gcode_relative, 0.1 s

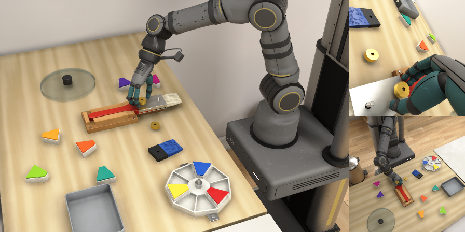R 433 -152 48, -1 -1 -100, 85 53 -1, 37, tips 12 15 105, 18 64 106, 4 64 105. Base. Camera 716 878 843, -27 -73 -63, -94 35 0

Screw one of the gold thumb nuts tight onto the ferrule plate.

G91 G1 X0.0 Y0.0 Z0.0 A0.0 B0.0 C11.5 S36.9
M100 (thumb) -0.1 1.5 0.0
